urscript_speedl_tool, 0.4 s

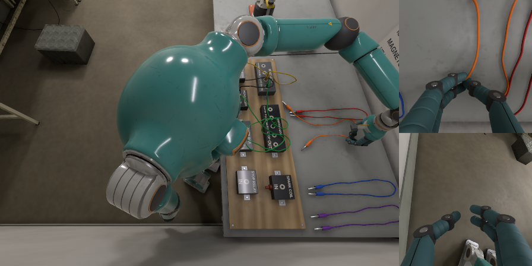R -336 1220 61, -54 74 40, 8 -43 90, 17, tips 0 -18 145, 12 16 146, -12 16 146. L 582 762 263, 0 100 0, 4 0 100, 0, tips 0 4 146, 12 -4 147, -12 -6 147. Base. Camera 1580, -5 93 36, 100 5 0

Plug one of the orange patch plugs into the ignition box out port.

speedl(in_tool([0.000, 0.000, 0.000, 0.00, 0.00, 0.00]), a=5) # right
rq_move(221) # right
set_thumb([0.000, 0.000, 0.000]) # right
set_index([0.000, 0.000, 0.000]) # right
set_middle([0.000, 0.000, 0.000]) # right
speedl(in_tool([-0.001, -0.006, -0.014, 0.00, 0.00, 0.00]), a=5) # left
rq_move(156) # left
set_thumb([0.000, 0.088, 0.010]) # left
set_index([0.000, -0.075, 0.006]) # left
set_middle([0.000, -0.076, 0.007]) # left
set_base([0.000, 0.000, 0.000])
